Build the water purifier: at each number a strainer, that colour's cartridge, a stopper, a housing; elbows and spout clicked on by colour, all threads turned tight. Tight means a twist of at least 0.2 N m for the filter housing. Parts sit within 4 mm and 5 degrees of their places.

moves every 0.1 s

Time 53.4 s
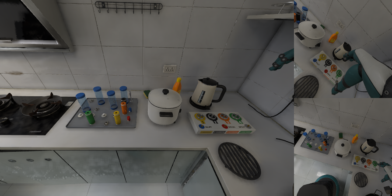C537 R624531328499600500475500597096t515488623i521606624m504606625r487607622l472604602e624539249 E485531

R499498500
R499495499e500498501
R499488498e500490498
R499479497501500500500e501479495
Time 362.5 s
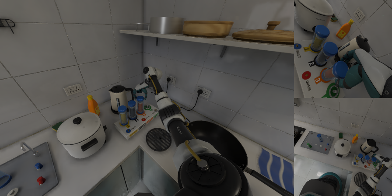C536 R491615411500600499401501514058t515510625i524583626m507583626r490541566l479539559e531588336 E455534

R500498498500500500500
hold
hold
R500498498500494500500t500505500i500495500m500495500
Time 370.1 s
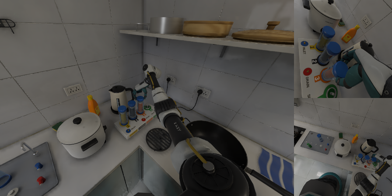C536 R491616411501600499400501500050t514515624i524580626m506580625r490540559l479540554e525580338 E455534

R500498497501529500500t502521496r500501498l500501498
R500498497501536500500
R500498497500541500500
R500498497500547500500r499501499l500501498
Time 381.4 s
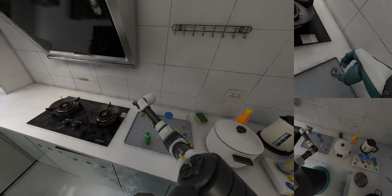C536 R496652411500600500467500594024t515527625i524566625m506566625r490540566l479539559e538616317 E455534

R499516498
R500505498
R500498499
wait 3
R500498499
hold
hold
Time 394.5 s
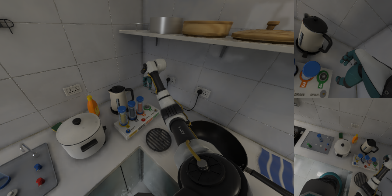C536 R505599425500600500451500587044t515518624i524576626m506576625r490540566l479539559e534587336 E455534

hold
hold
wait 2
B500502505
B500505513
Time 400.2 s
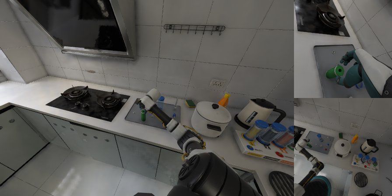C536 R498637399500600500453500588044t515518624i524576626m506576625r490540566l479539559e555612316 E455534

R500520499500500500500
R500513498
hold
hold
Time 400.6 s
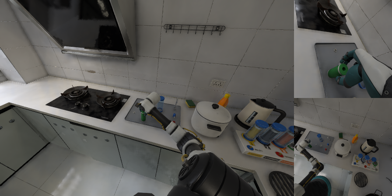C536 R498642399500600500453500588044t515518624i524576626m506576625r490540566l479539559e554614314 E455534

R500498499
hold
Rt500505500i500494500m500495500
hold
Ri500494500m500495500
Rt500504500i500494500m500495500
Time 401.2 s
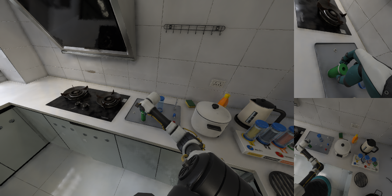C536 R498642399500600500453500588034t515522624i524570626m506572625r490540566l479539559e554614314 E455534

Rt500504500i500494500m500495500
Rt500504500i500496500m500495500
Rt500504499i499496499m500498499
Rt501514497i499493498m500495498r500500498l500500499
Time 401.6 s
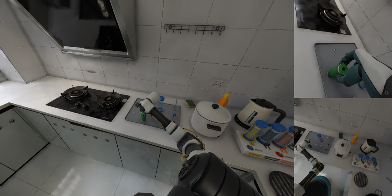C536 R498642399500600500453500588030t515522625i524567626m507568626r490540566l479539559e554614314 E455534

Rt502524493i498488496m499491496r500500497l501500497
Rt503527492i498487496m499489496
Ri498486496m499488496r500500497
Rr500500497l501501497
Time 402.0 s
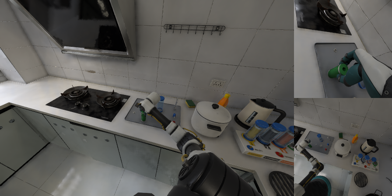C536 R498642399500600500453500588027t515525624i524566626m506568625r490540563l479539556e554614314 E455534

R500492499
R500484499t503526492r500500497
R500474499r500500497l500500498
R499468498
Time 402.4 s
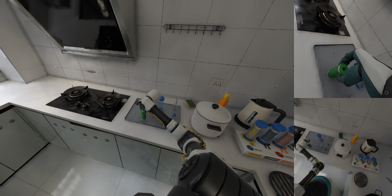C536 R498636399500600500453500588027t515525624i524566626m506567625r491540559l479540553e555612315 E455534

R499459498r500501497l500500498
R500449499
R500441499
R500438499r499501499l500501499
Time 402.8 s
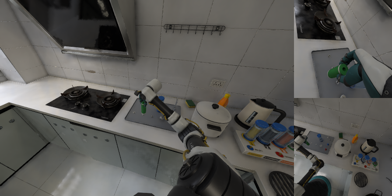C536 R498617399500600500453500588027t515525624i524566626m506567625r491541557l479540552e556605321 E455534

R500439498
R500439498
R500439498r500501499l500501500
R499438499
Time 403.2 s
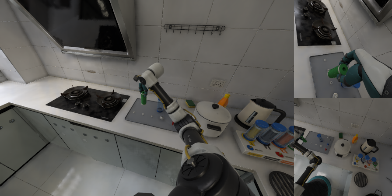C536 R498595399500600500453500588027t515525624i524566626m506567625r490542556l478541551e551597328 E455534

R499443499
R500450498
R500464498
R500480498
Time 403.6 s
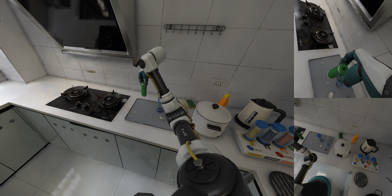C536 R498578399500600500453500588027t515525624i524566626m506567625r490543556l478542551e540590334 E455534

hold
hold
hold
B500499498
B500497492
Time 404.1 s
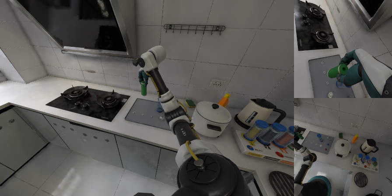C536 R498578399500600500453500588027t515525624i524566626m506567625r490543556l478542551e539590335 E455534

B500493483
B501488473
B501484463
B501481454
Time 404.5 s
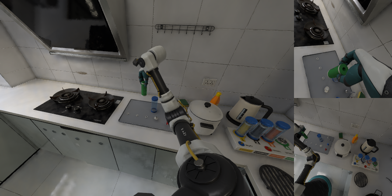C535 R498578399500600500453500588027t515525624i524566626m506567625r490543556l478542551e540590335 E455534

B500478446
B500475440
B500472434
B500470428
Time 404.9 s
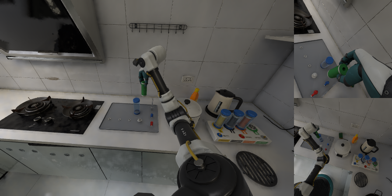C536 R498578399500600500453500588027t515525624i524566626m506567625r490543556l478542551e539590335 E455534

B500468422
B500467420
B500465417
B500464416
